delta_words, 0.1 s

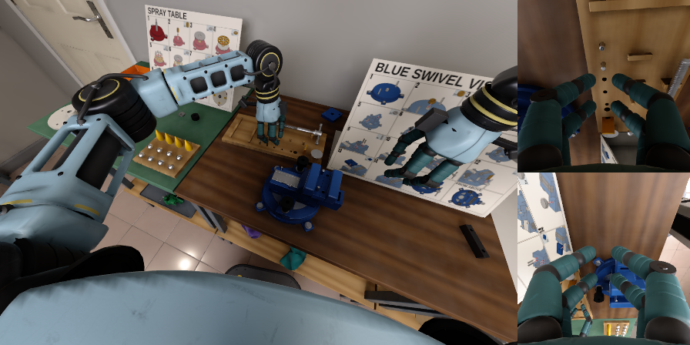R 283 283 197, -13 99 4, -40 -1 -92, 16, tips 19 -16 131, 19 16 131, -19 16 131, -19 -16 131. L 46 396 403, 16 98 -7, 40 0 92, 17, tips 19 17 131, 19 -17 131, -19 -17 131, -19 17 131. Base. Camera 456, 0 83 56, 100 0 0

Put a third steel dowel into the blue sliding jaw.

R right 65 up 3 away 4 tipnear 1 tipright 4 close 1t500500500i500500500m500499500r500500500 L right 0 tipaway 0 close 1t500499500i500501500m500501500r500499500 B500500500
